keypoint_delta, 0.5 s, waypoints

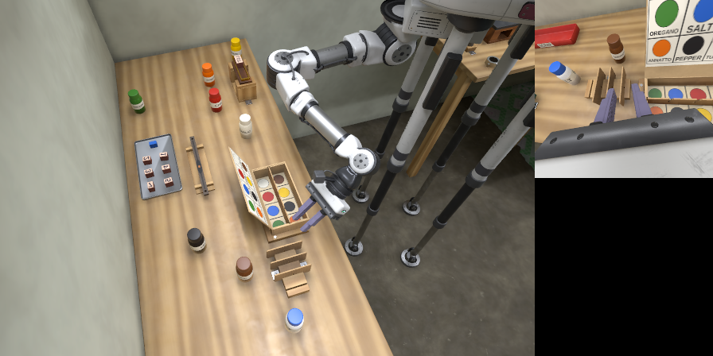R 86 832 433, -66 64 -39, -50 1 87, 28. Base. Camera 1755, 0 82 57, 100 0 0

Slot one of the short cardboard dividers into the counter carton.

R508538459470494530489493539
